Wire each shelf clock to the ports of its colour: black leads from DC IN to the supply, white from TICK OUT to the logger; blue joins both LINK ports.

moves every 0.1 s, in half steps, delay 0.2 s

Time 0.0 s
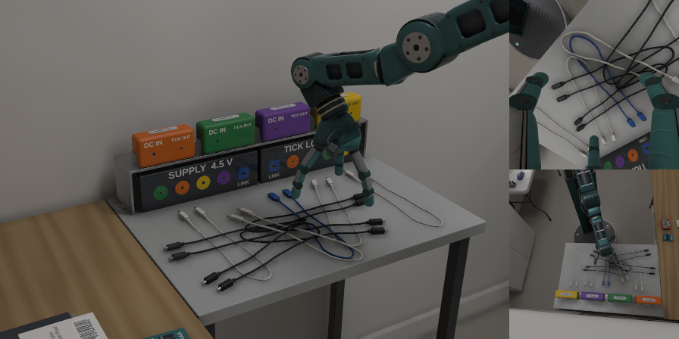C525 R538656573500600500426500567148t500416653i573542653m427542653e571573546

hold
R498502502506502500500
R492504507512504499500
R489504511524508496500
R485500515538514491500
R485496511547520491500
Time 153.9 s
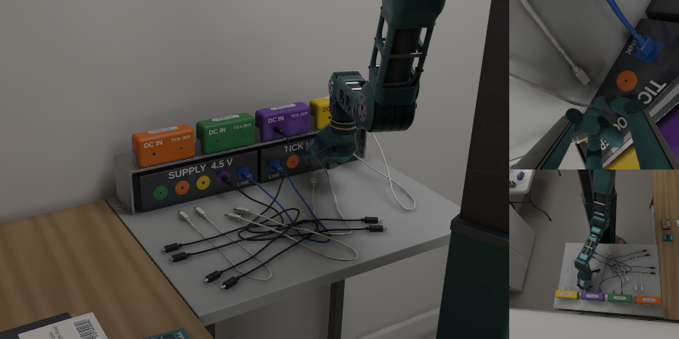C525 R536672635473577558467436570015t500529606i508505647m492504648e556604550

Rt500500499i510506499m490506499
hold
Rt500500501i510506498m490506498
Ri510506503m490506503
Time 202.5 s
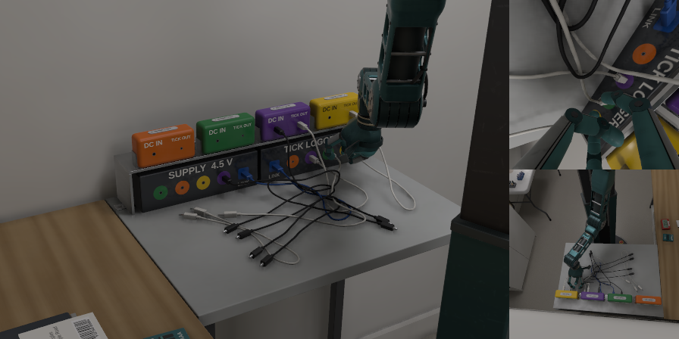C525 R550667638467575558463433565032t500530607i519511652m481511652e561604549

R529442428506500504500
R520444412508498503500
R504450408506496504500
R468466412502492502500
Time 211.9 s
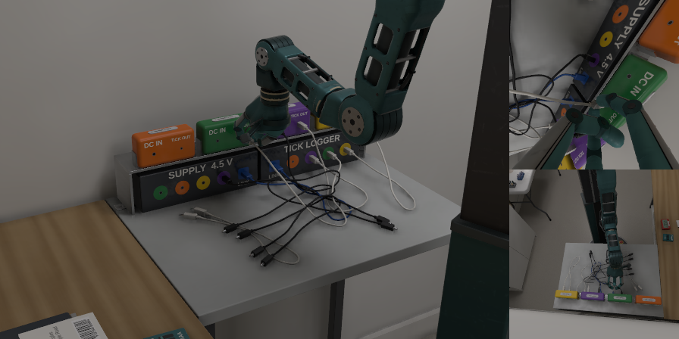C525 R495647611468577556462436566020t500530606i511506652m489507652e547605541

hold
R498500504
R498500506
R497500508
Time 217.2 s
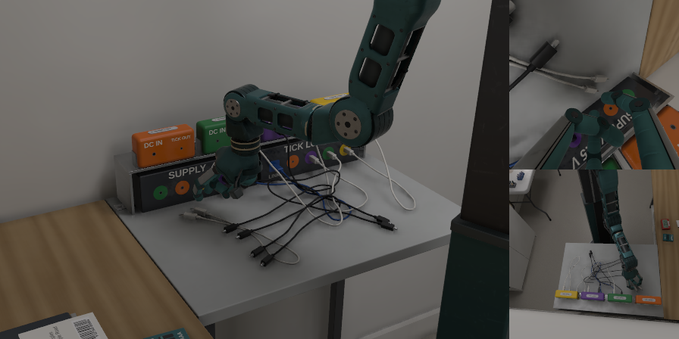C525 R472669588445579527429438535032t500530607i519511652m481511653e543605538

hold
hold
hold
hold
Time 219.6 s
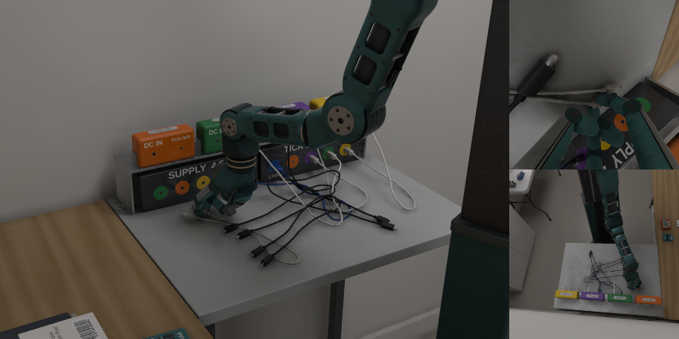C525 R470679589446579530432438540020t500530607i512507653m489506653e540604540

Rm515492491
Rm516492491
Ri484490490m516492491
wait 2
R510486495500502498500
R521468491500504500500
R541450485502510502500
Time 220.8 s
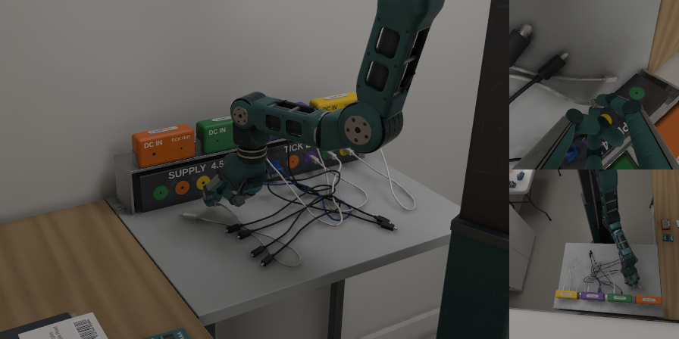C525 R478670586448578534435438544020t500530607i511507653m489506652e549606534

R586452490504528504500
R588460498504530504500
R591466508504528504500
R590478524504526502500
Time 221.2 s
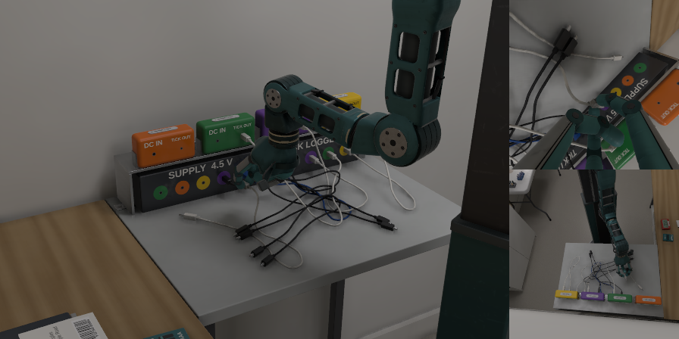C525 R496659584453576545445435553020t500530607i511507653m489506652e562607523

R589490538502524500500
R585500548500520500500
R582508555500516498500
R574516563498512498500
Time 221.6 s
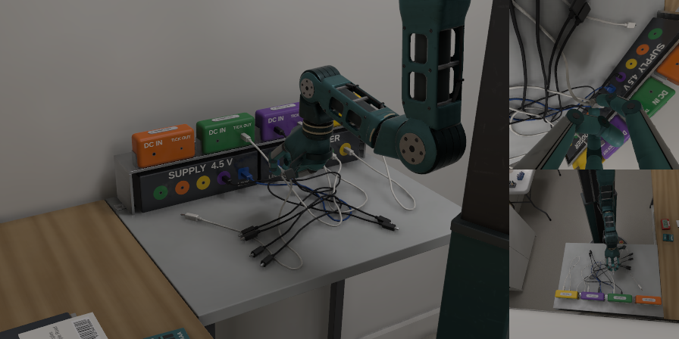C525 R515654588461574554457433561020t500530607i511507653m489506652e568606514

R565522570498508496500
R549528573498504496500
R529532572498502496500
R505530568
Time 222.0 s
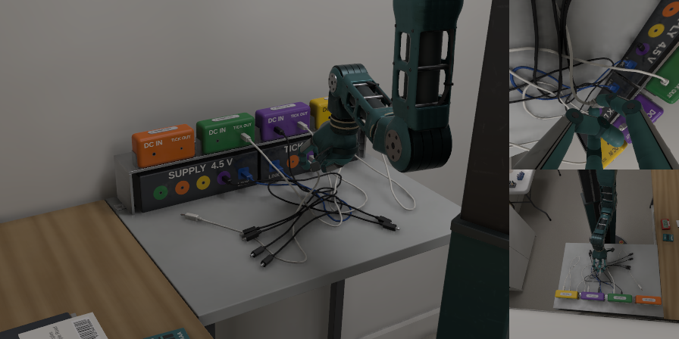C525 R531657601467576556463434566020t500530607i511507653m489506652e563607517

R486528559
R477526550
R477524542
R478522538
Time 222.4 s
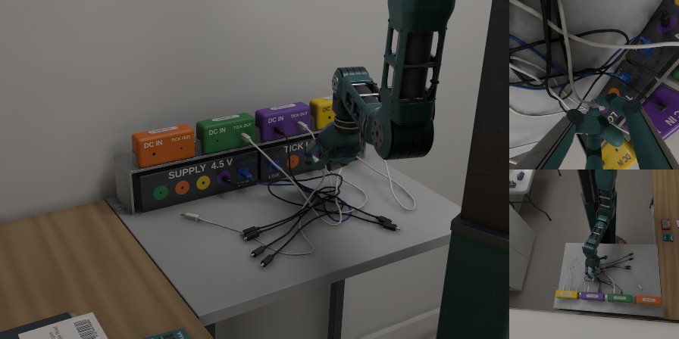C525 R533663615468577556462436567020t500530607i512507653m489506652e559607530

R480522535
R482522533
R484520529
R489512517
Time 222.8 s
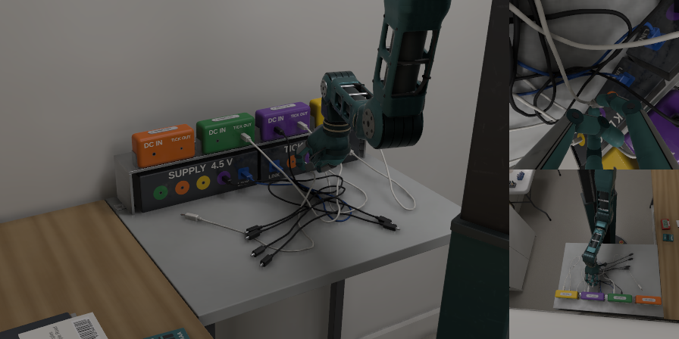C525 R529668623468577556462436567020t500530607i512507653m489506652e556606539

hold
R500500500
hold
hold
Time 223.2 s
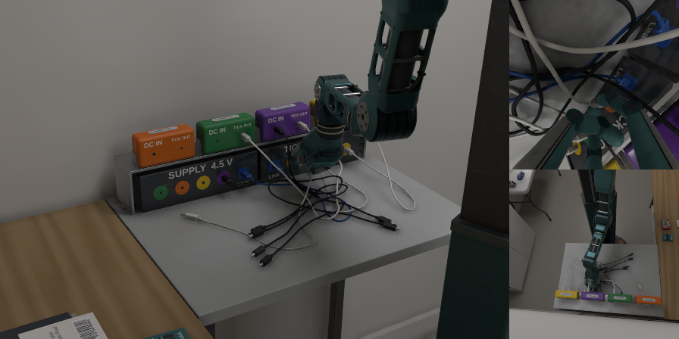C525 R526671627468577556462436567020t500530607i512507653m489506652e555605543

hold
R498498506498496500500
R497496510498492500500
R497496512
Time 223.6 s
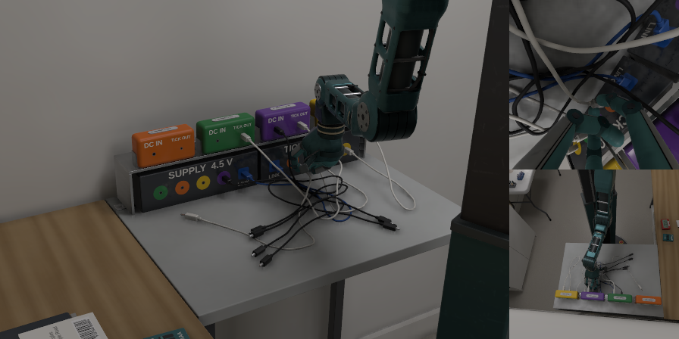C525 R526671627468577555461436566020t500530607i512507653m489506652e555605544

R497498510
hold
R498500502
hold
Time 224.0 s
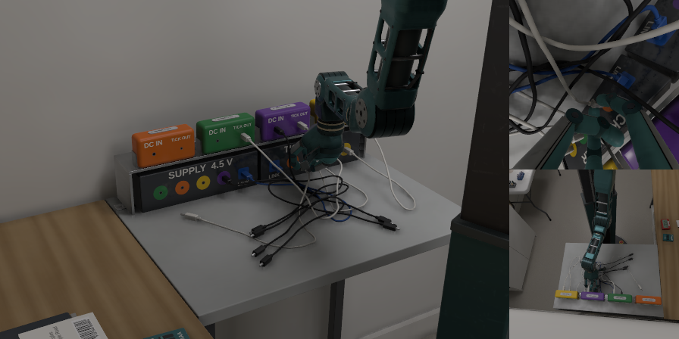C525 R526670629466577554460436566020t500530607i512507653m489506652e554605546

hold
R498502504
R496502506
R495500508
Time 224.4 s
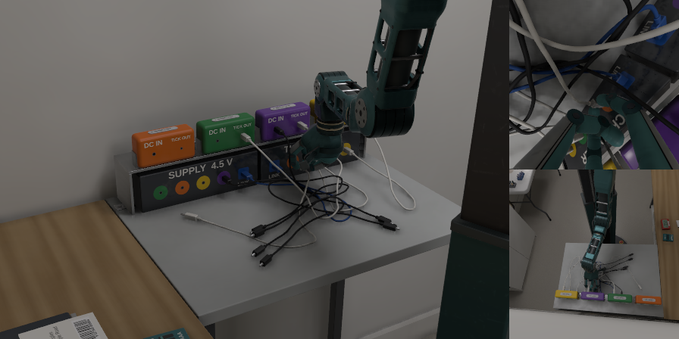C525 R525670629466577554460436566020t500530607i512507653m489506652e554605546

R495500508
R495500512
R493500515
R491500519
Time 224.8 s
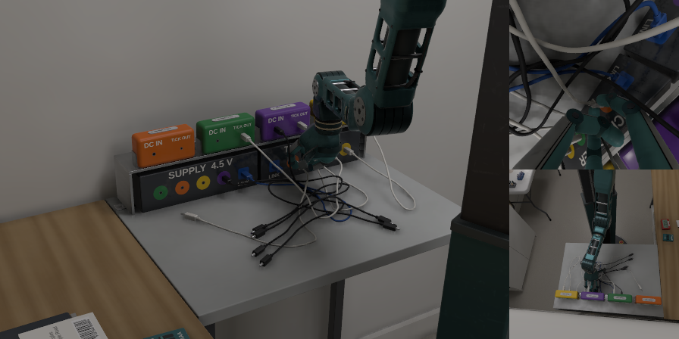C525 R525671630467577554460436566020t500530607i511507653m489506652e554604548

R491500519
R491500519
hold
R493500515
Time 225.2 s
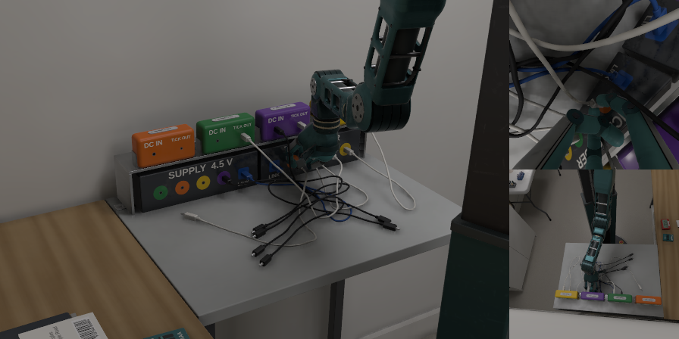C525 R524671632467577554460437566020t500530607i511507653m489506652e553603550

hold
hold
hold
R493500515
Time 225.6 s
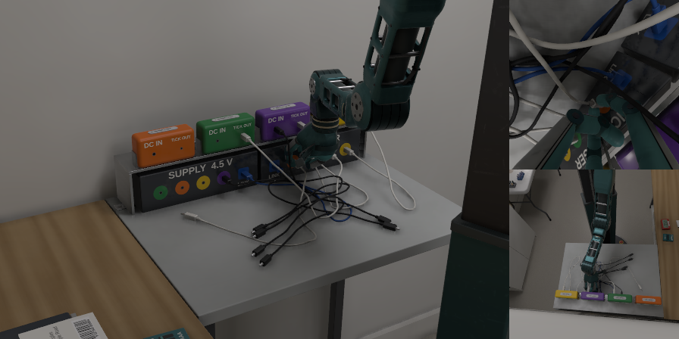C525 R523671632467577554460437566020t500530607i511507653m489506652e553603551

R493500517
R493500517
hold
hold
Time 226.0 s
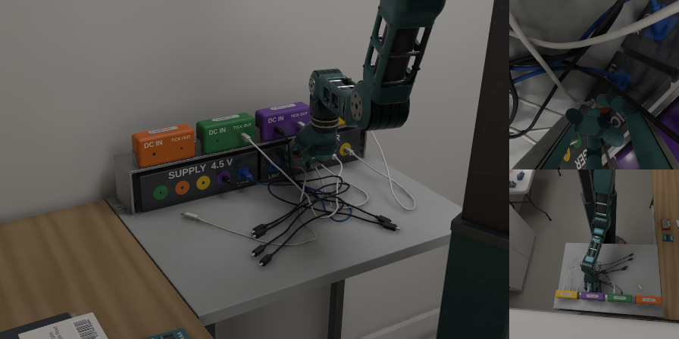C525 R523670632467578554460437566020t500530607i511507653m489506652e553603551

hold
R498500506
R504500498
R504502498
hold
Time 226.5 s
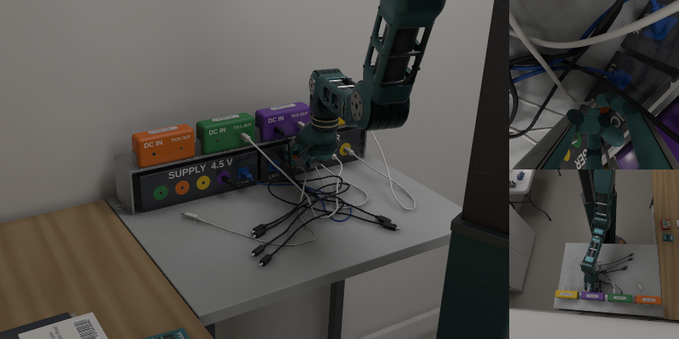C525 R523670632467577554460437566020t500530607i511507653m489506652e553603551

R502500498
hold
Ri502501499m497502499
Ri511506499m490506499
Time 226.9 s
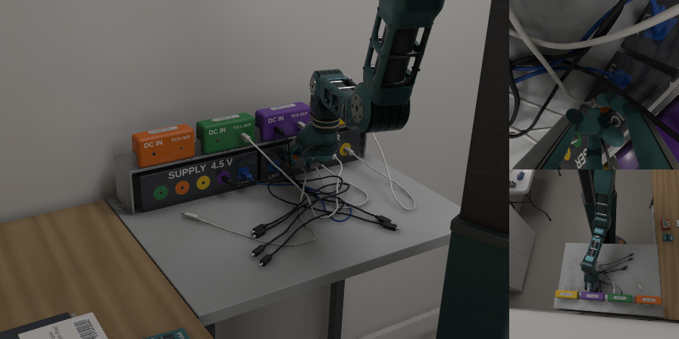C525 R523670632466577554460436566020t500530607i512507653m489506652e553604550

hold
Rt500500499i510506498m489507499
Ri503502501m496502501
Ri499499501m500500501
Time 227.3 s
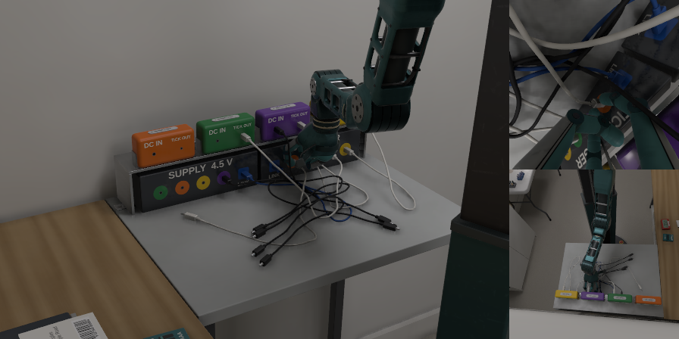C525 R524670632467577554460436566030t500530607i518511652m483510651e553604549

Ri497498502
Ri497498500m502499501
Rt500500501
hold
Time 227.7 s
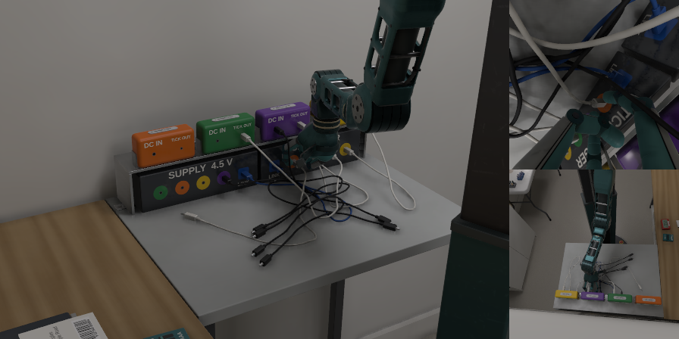C525 R524670632466577554460436566034t500530606i521512653m480511652e553604549

hold
R510484493498504498500
R521468483496506498500
R534462470496504498500
R543466457
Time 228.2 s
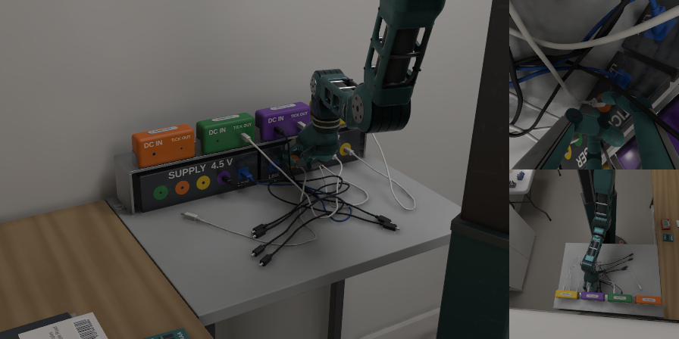C525 R525668631468578554460437567032t500530607i519511652m481511652e554604547

R552468436500502500500
R555470422502502502500
R558472412504502502500
R556474408504506502500
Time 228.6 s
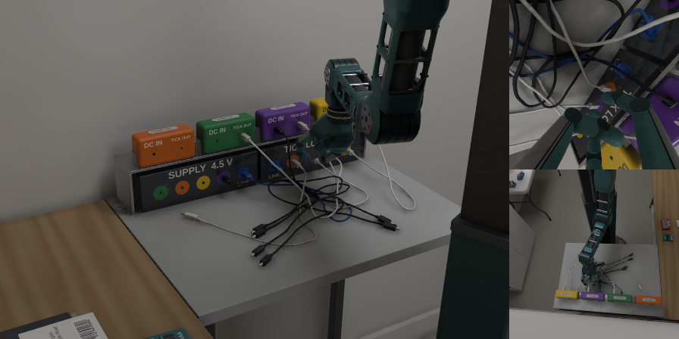C525 R533662623469579554461438568032t500530607i519511652m481511653e557606539

R545482419504522500500
R532490438502540500500
R521496454500552500500
R516498465500556500500
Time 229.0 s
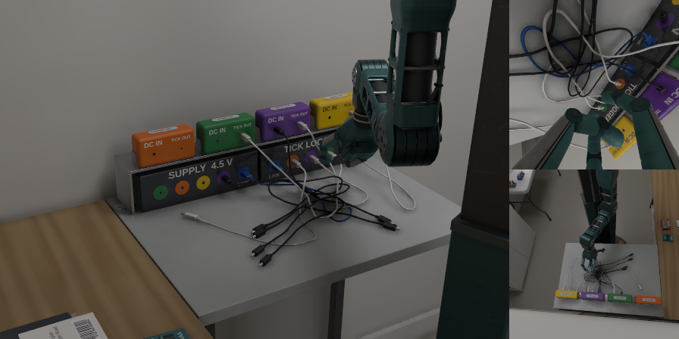C525 R545656603474577559469436570032t500530607i519511652m481511653e561607515

R514500471500556500500
R514502471500556500500
R514502471500556502500
R514500469500556502500
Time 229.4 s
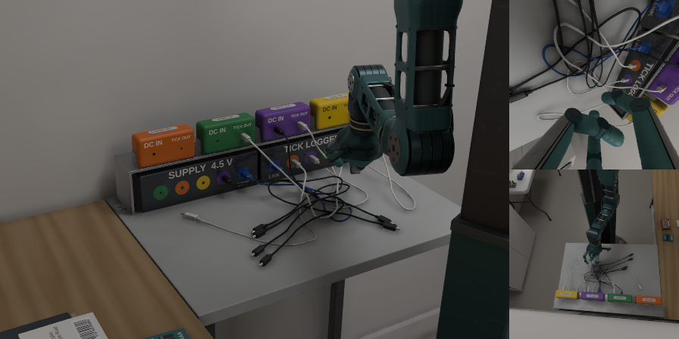C525 R549656596499577564499436576032t500530607i519511652m481511653e564605507

R512500471500556500500
R512500471500556500500
R514502473500556500500
R514502473500556500500
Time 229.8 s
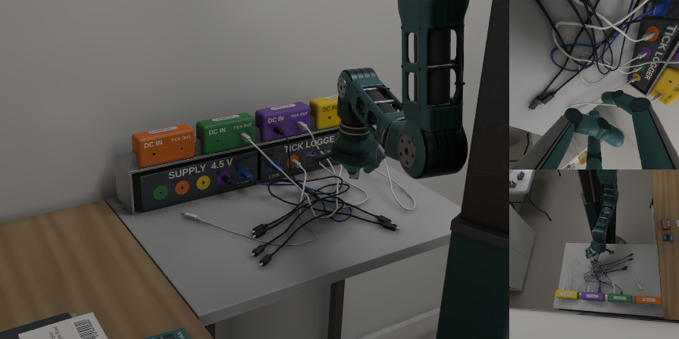C525 R552656589524576560529435571032t500530607i519511652m481511653e568605506

R512504477498556500500
R511506481498558502500
R509512489500556502500
R510516493500556500500
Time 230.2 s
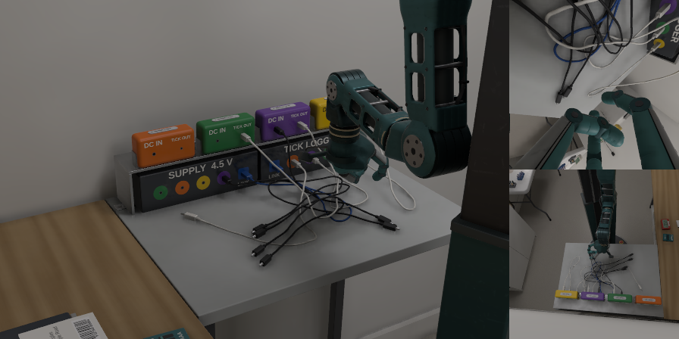C525 R556656584543576548551436556032t500530607i519511652m481511653e569605508

R510518493500556500500
R508516493500556500500
R508516495500556500500
R510518495500556500500
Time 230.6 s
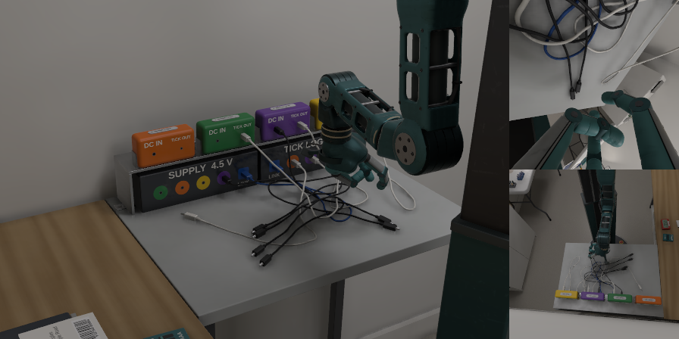C525 R558659582558577527570436531032t500530607i519511652m481511653e566606513

R510518495500556500500
R510518495500556500500
R510516495500554502500
R510516495500554502500
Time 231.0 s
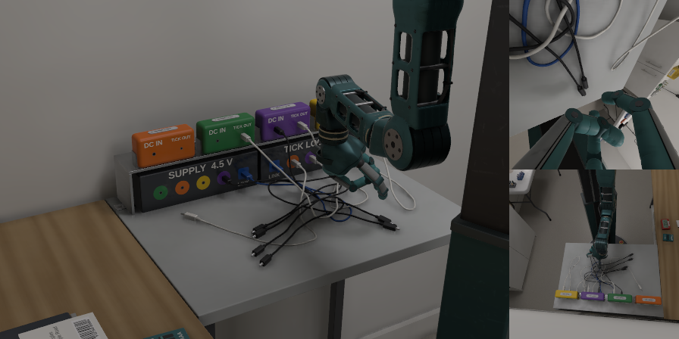C525 R560663580564577498576436497032t500530607i519511652m481511653e562607520

R512516493500554500500
R510516495500550500500
R508514495500540500500
R506508498500528500500
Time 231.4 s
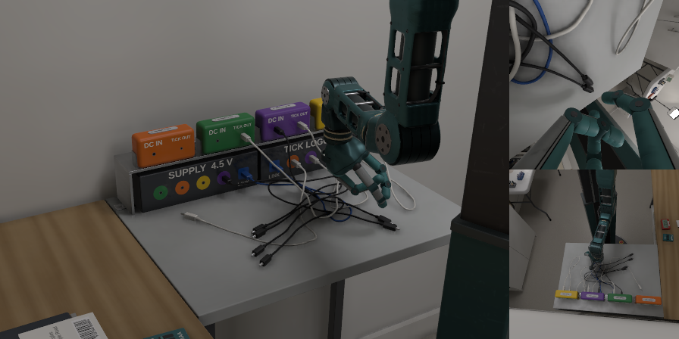C525 R562667578558577473570436468032t500530607i519511652m481511653e560607525

R504504498500514500500
hold
hold
R500500500500500500500
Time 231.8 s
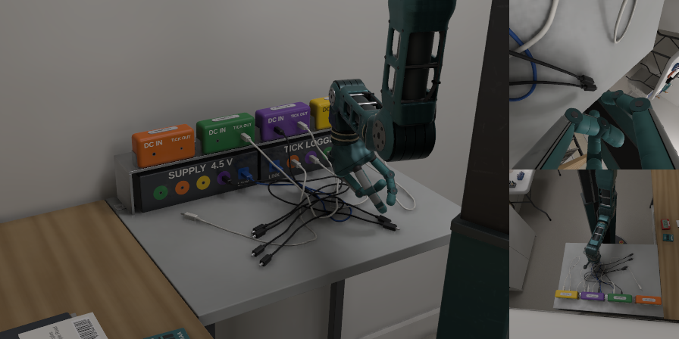C525 R563669577553577464563436457032t500530607i519511652m481511653e560607527

hold
hold
hold
R495504518502504500500
R490510535502510502500
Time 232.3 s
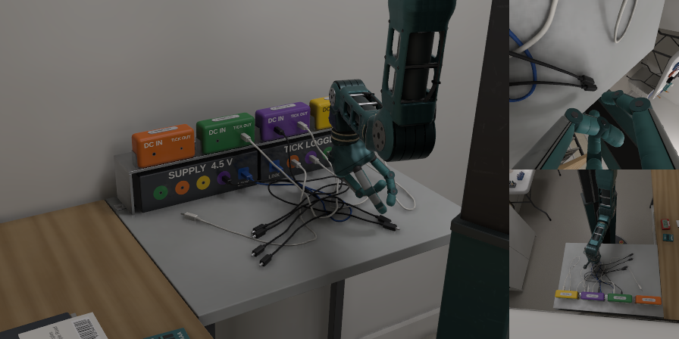C525 R563669577552577463563436457032t500530607i519511652m481511653e560607527

R485512547502512502500
R485514549502512502500
R487518547502510502500
R489522541502510502500
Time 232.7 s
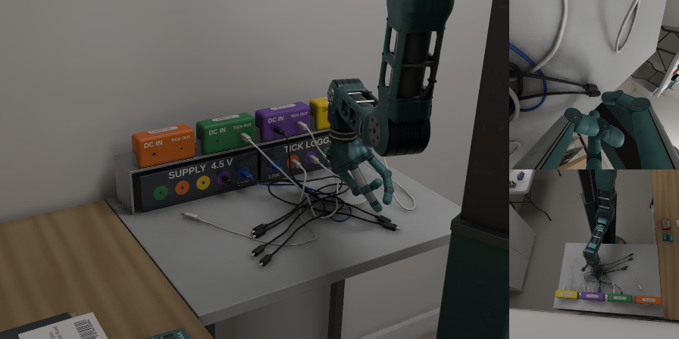C525 R561671584549578461561437452032t500530607i519511652m481511653e558607536

R492526525
R497528510
R500526496
R501520490
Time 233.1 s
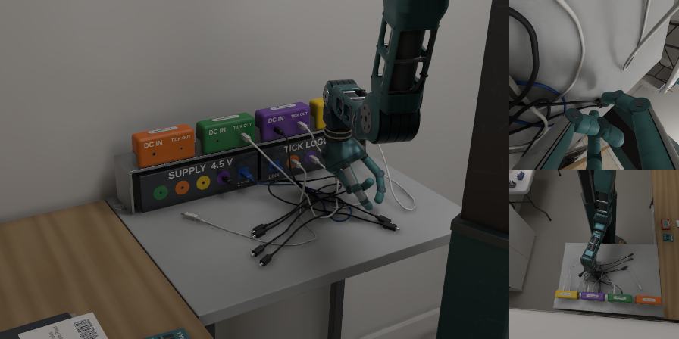C525 R559675591547578459559438448032t500530607i519511652m481511653e556606542

R503512480
R506504476
R512500475
R517500479
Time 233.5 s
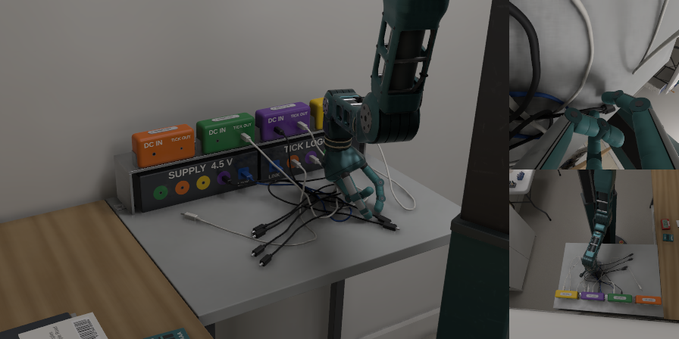C525 R559679588547578459559438448032t500530607i519511652m481511653e557606540

R519500481500502500500
R517500485
R511500489
hold
